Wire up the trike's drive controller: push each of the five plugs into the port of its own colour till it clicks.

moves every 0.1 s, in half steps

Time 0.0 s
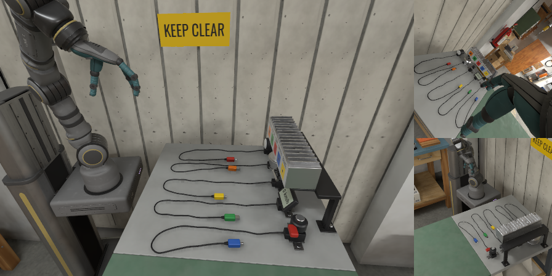C530 R447539372500600500600500507080t513490603i518589604m503590605e384546409

R502500499
B502497494
B505491479
B509483461
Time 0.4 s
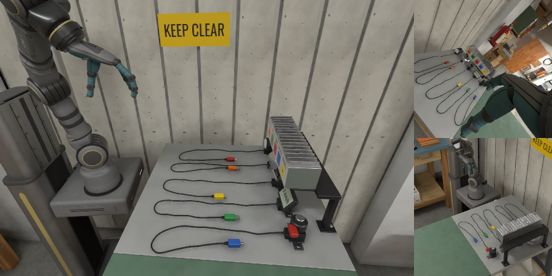C530 R447539368500600500600500503080t513490603i518589604m503590605e384546408

B511478451
B511479454
B508486468
hold
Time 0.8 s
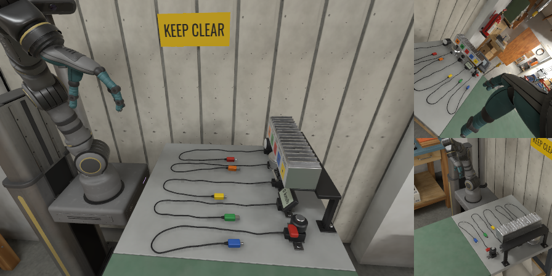C530 R445539352500600500600500492080t513490603i518589604m503590605e387546399

hold
hold
hold
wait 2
Ri499500500m500489500
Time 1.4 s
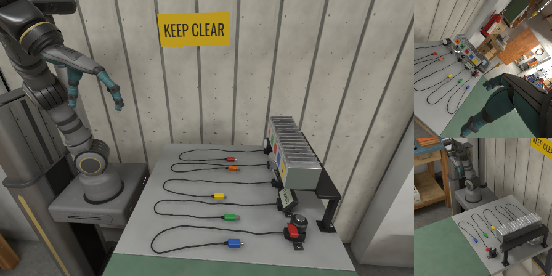C530 R445539353500600500600500492080t513490603i518589604m503590605e387546399

Ri497500500m500467492
Ri496500500m501452473
Ri496500500m502460461
Rm502479466
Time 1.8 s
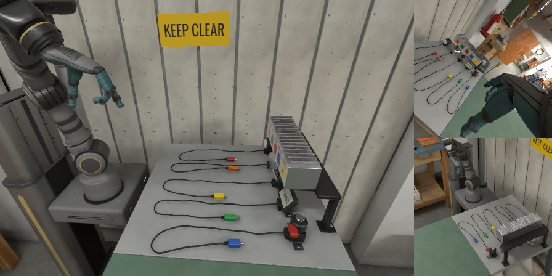C530 R445539353500600500600500492063t513490603i514589604m504542582e387546399

hold
Rm500499493
hold
hold
R508498501500498497500
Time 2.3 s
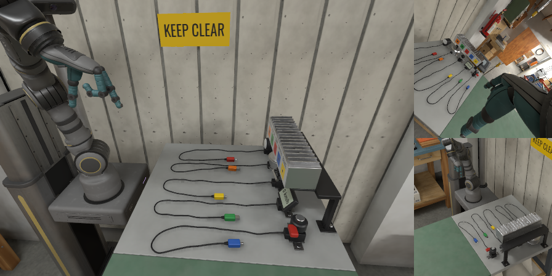C530 R445539353500600500600500492060t513489603i513588604m505537563e387546399

R521496502502496489500
R538490504502494479500e492500503
R556482508504492465500e489500506
R572470513505492454500e487500510
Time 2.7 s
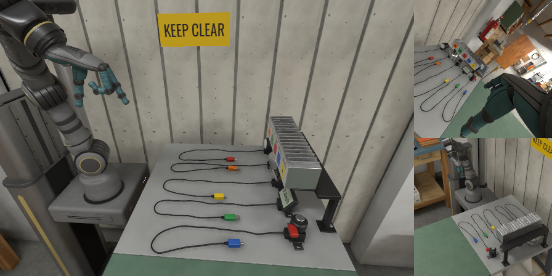C530 R449538354509600501599491495060t513489603i513588604m505537563e387546399

R587458519510492440500e481502512
R595442523514496429500e478504514
R599426525519500418500e473504518
R595408523527508410500e471504522
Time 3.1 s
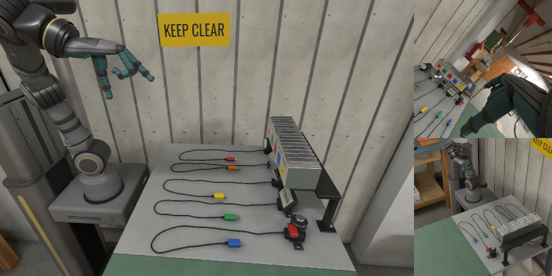C530 R464530358542591507591459497060t513489603i513588604m505537563e384546401

R586396515536516405500e470504527
R570392500548526404500e468504531
R552400479557538407500e469506536
R531420454568550414500e469508541
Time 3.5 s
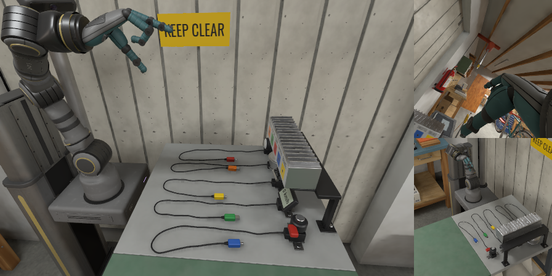C530 R478513359581557517559423475060t513489603i513588604m505537563e380547406

R511452432581560424500e472508546
R500492420593566435500e477508550
R500530427606562445500e482508546
R515558456621548454500e491506537
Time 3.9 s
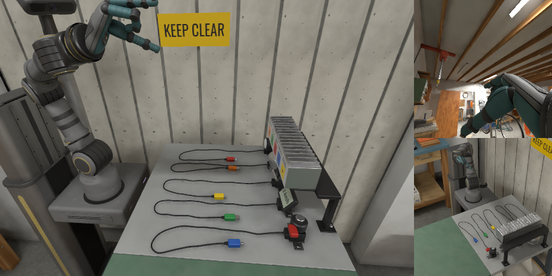C530 R479506349599516504514431429060t513489603i513588604m505537563e376548413

R540578500628528461500e498502524
R571612551629512475500e505498516
R599670598612508506500e515496516
R601732624582508546500e520496520
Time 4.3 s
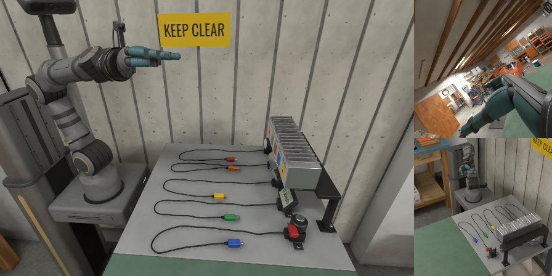C530 R488520352600500496496489401060t513489603i513588604m505537563e377548416

R580776630546506581500e525496524
R545786619519504598500e528496524
R509768601504500602500e527496522
R481738582497498595500e524496519
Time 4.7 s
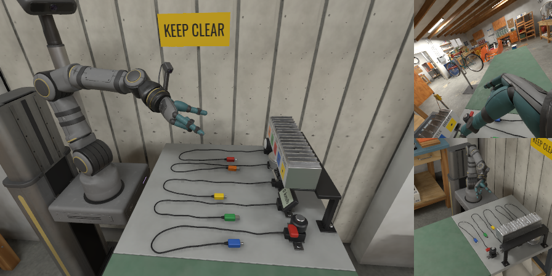C530 R497558369593537496493507400060t513489603i513588604m505537563e380548420

R464700565495496584500e521498514
R457660550496496571500e518498511
R461618537497496555500e513498508
R470576523498496537500e509498506
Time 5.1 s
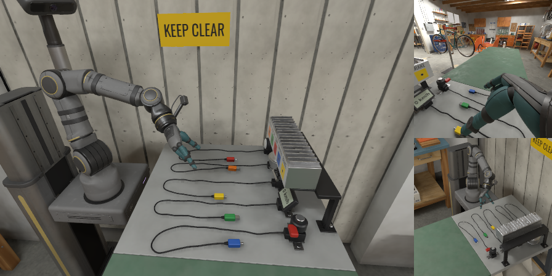C530 R491592380566575496493501400060t513489603i513588604m505537563e383547423

R484542512498498521500e504500502
R492518503e503500500
R497508500501500504500
hold
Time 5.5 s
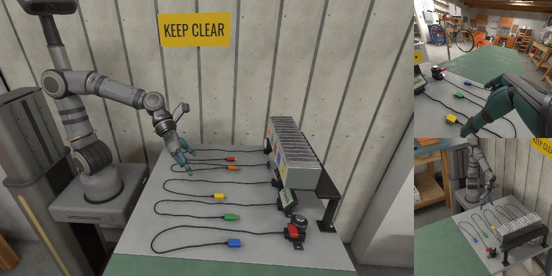C530 R488598382559581496494500400060t513489603i513588604m505537563e384547423

R502500499
hold
R503500498t500501501i500498501
R503514498t500507501i500493501
R508534497t500511501i500488501
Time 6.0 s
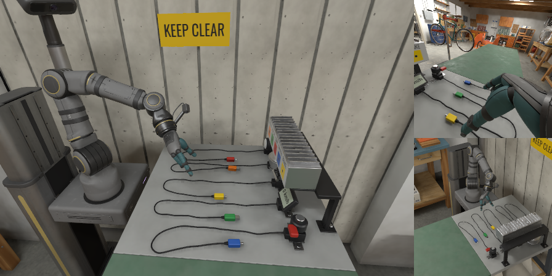C530 R488598382559581496494500400057t513491604i513585605m505537563e384547423

R518564497t500512501i500488500
R532586496i500489500
R538588497t500507499i500489500
R535572496t500504498i500489500
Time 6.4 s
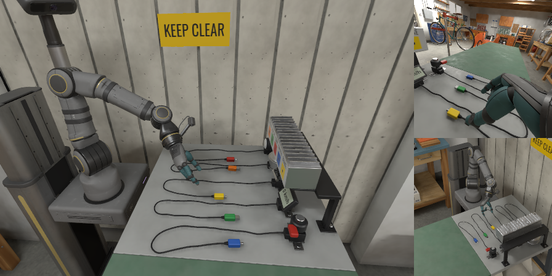C530 R492611381559581496494500400035t513504605i513568606m505537563e391546420

R524548499t500508499i500496500
Rt500510500i500496500
Rt500503500i500495499
Rt501518497i502478494m500500498
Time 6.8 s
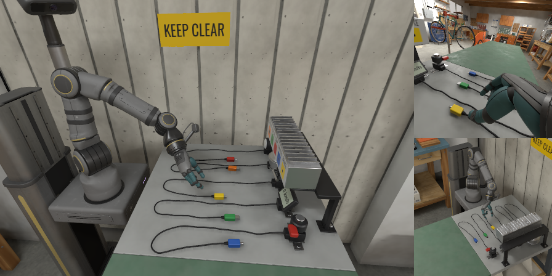C530 R495615381559581496494500400024t513512604i513561605m505537562e396545417

Rt500502500i499500500m501500500
Rt500509499i500495499m501500500
Rt499496501i499511502m500500501
hold
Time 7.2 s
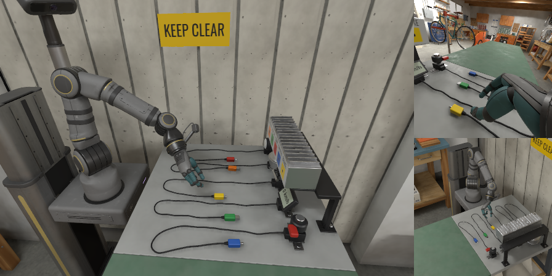C530 R495615381559581496494500400015t513519604i513558604m506536562e396545417

R500500497
R502500496
hold
hold
hold
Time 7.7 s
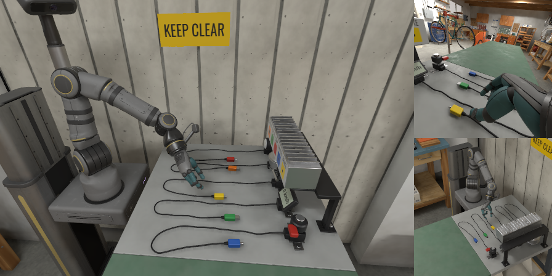C530 R495615381559581496494500400020t512516604i513562605m505536562e397545417

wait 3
R513514500t500503500
R527532502502498499500t501507499i501495500m500500499
R542552503t500502500i500499500m500501500
R554562505t500506499i500495499m500500499
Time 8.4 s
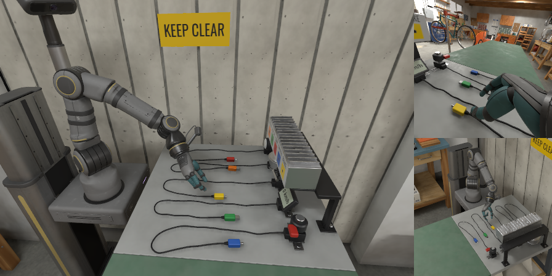C530 R498619381559581497494500400015t513520604i513560605m505537562e401545414

R551560504500498500500t499500500i499499500m500500501
R542554503t500503500i500497500
R532544503t500502501i500498501
R526536501t500503500i500497500
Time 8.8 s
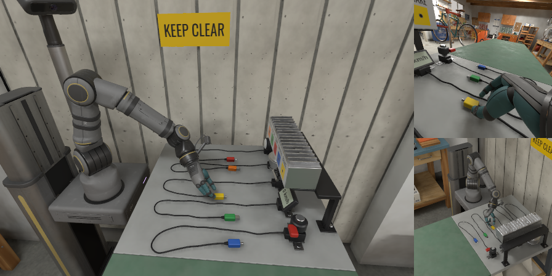C530 R505628382559581497495500400012t513522604i513558605m505537563e412546405

Rt500504500i500496500
R509512498t500504500i500495500
hold
Rt500499500i500499500
